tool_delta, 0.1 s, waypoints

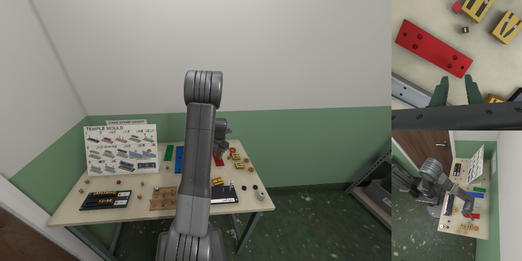R 138 606 619, 5 100 0, 68 -3 -73, 28. Base. Camera 678, 0 56 83, 100 0 0

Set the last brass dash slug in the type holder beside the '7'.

R560521508503497492500 B500500500
